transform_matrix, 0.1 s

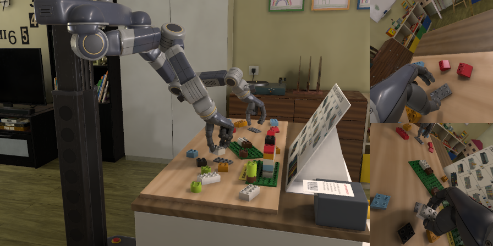R 487 -113 75, -1 -1 -100, 61 79 -1, 27, tips 15 25 124, 24 67 125, 7 68 124, -10 41 57, -22 41 52. L 566 352 56, -1 0 -100, -74 -68 1, 43, tips 15 -18 124, 24 -76 125, 6 -76 125, -10 -40 65, -22 -39 59. Base. Camera 716 -1287 456, -27 93 -24, 96 28 -1
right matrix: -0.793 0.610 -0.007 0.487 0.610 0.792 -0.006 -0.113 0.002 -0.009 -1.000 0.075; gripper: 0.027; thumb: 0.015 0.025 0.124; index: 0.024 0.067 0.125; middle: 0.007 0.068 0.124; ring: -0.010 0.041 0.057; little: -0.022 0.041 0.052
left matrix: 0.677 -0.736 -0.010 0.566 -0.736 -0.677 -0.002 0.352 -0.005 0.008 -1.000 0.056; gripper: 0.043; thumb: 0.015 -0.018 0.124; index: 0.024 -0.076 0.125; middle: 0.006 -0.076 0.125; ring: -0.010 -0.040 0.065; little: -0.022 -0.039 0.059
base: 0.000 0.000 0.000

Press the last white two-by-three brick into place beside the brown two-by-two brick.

right matrix: -0.706 0.708 0.001 0.515 0.708 0.706 -0.003 -0.068 -0.003 -0.002 -1.000 0.077; gripper: 0.012; thumb: 0.016 0.039 0.121; index: 0.023 0.060 0.123; middle: 0.006 0.062 0.123; ring: -0.010 0.043 0.056; little: -0.021 0.041 0.052
left matrix: 0.678 -0.735 -0.014 0.566 -0.735 -0.678 0.001 0.352 -0.011 0.010 -1.000 0.056; thumb: 0.015 -0.017 0.124; index: 0.024 -0.075 0.125; ring: -0.010 -0.040 0.066; little: -0.021 -0.039 0.059
